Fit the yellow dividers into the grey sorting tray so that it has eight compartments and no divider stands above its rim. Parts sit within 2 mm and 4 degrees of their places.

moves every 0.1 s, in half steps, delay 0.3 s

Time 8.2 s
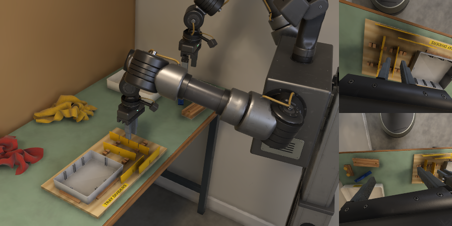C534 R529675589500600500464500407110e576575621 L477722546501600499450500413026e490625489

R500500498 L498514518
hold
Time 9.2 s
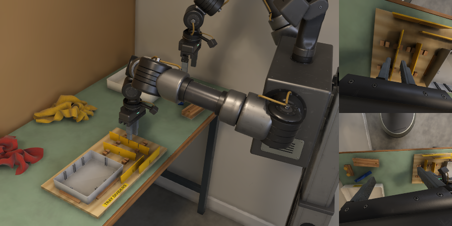C534 R529675589500600500464500407110e576575621 L477732559500600500447500415026e493638505

L502540500
L500532500
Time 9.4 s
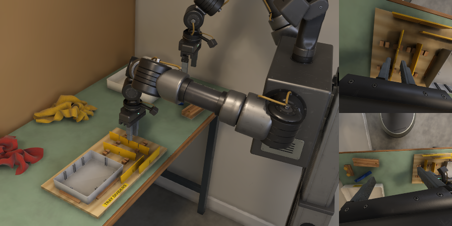C534 R529675589500600500464500407110e576575621 L477734559500600500447500415026e493638505

L500520500500500500474
L500508498
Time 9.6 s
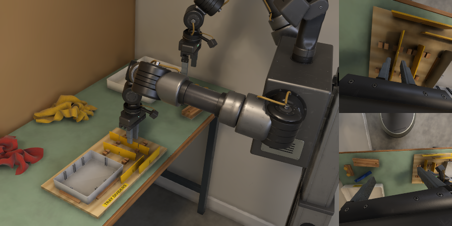C534 R529675589500600500464500407110e576575621 L477738559500600500447500415026e493641505

hold
hold
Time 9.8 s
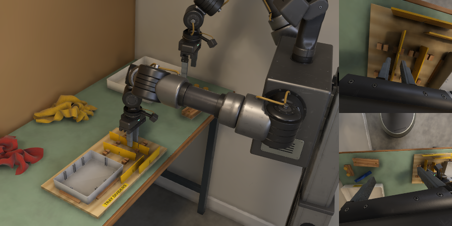C534 R528675589500600500464500407110e576575621 L477741559500600500447500415026e493644506

L500496500
L500480500
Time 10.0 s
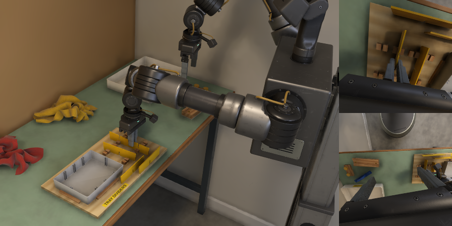C534 R529675589500600500464500407110e576575621 L477742558500600500447500415002e493644506

L500458500
L500434500
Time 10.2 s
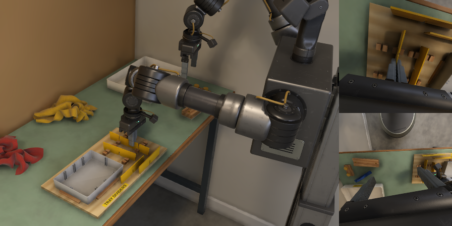C534 R529675589500600500464500407110e576575621 L477742558500600500447500415002e493644506

L500426498500502500500
L493442489500510500500
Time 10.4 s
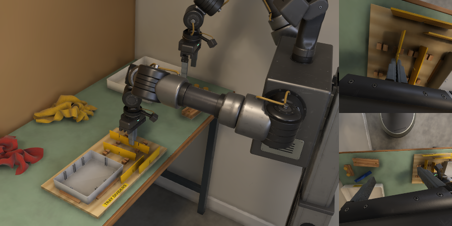C534 R528675589500600500464500407110e576575621 L477739558500600500447500415002e493644506

L483472476500522500500e496466479
L467490456500538500500
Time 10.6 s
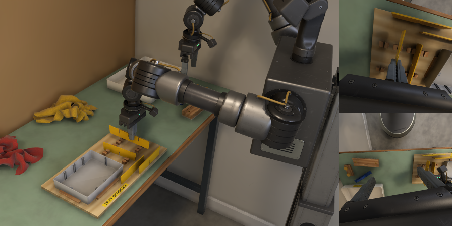C534 R528675589500600500464500407110e576575621 L477732558500600500447500415002e493639505

L455498438500554500500
L448500426500564500500
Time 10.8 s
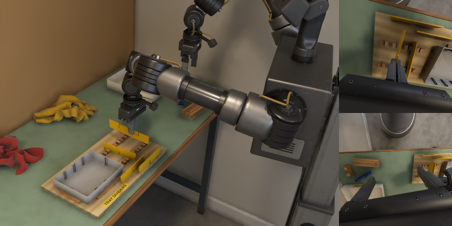C534 R529675589500600500464500407110e576575621 L476727557500600500444500417002e493635503

L443500419500568500500
L445500419500570500500e485492440
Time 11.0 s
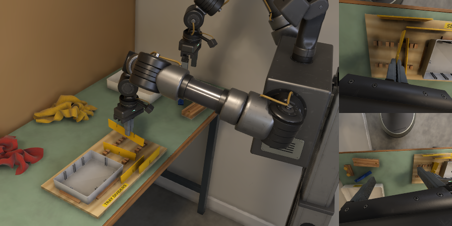C534 R529675589500600500464500407110e576574621 L473726552500600500432500427002e492632500

L445500421500570500500e485502440
L445500421500570500500e486506444
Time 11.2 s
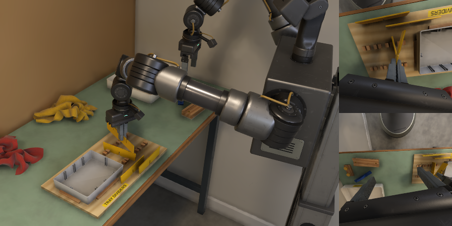C534 R528675589500600500464500407110e576575621 L467726544500600500416500445002e490630494

L443500419500570500500e488510446
L443504421500570502500e490514450
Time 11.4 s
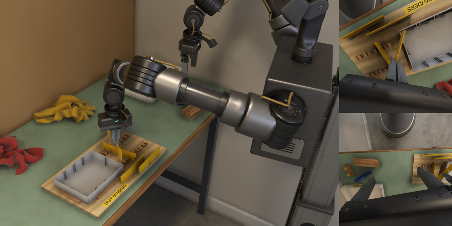C534 R529675589500600500464500407110e576574621 L461726536500600500405500467002e489629488

L444510423500570502500e491522457
L448516426500566502500e492524463
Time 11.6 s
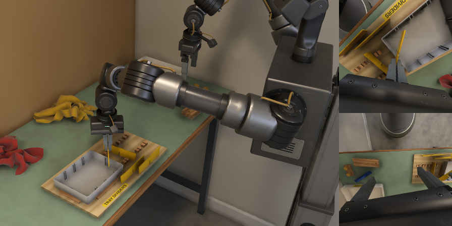C534 R529675589500600500464500407110e576574621 L455726528501600500400501492002e487630483

L453518434500558500500e493526469
L467512454500540502500e496518483
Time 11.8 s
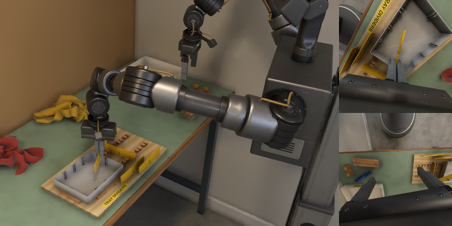C534 R529675589500600500464500407110e576574621 L450727520500600500401500516002e486631477

L483508476498524502500e499510494
L495502491e500504500
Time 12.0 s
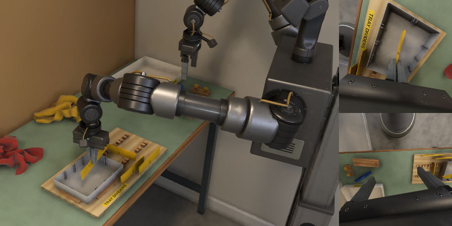C534 R529675589500600500464500407110e576575621 L444728512500600500408500538002e485634473

L500500500500504500500
hold
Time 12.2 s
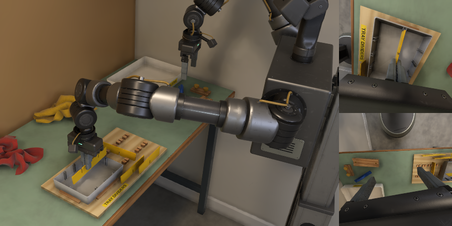C534 R528675589500600500464500407110e576574621 L441730508500600500413500549002e485636471

L500500500
hold
